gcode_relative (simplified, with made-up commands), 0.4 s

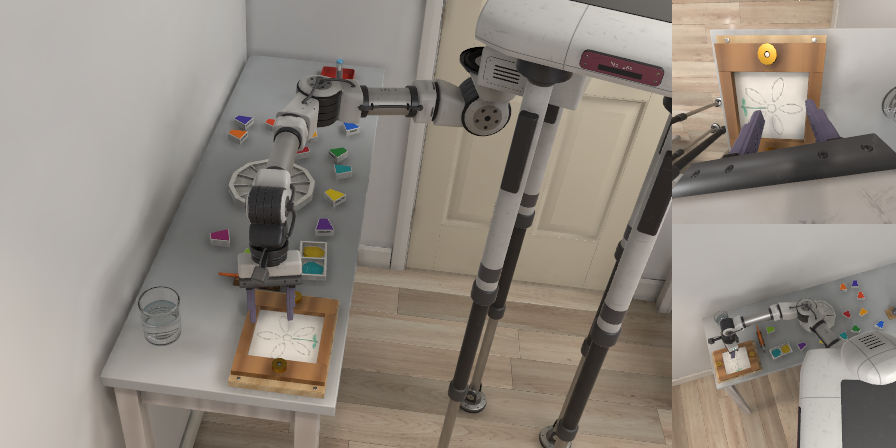R 422 591 91, -13 16 -98, 83 55 -2, 57. Base. Camera -74 1442 1099, 32 -71 -63, -89 -44 5

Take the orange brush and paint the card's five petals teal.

G91 G1 X23.9 Y-27.8 Z2.0 A4.5 B2.8 C15.4 S60.2
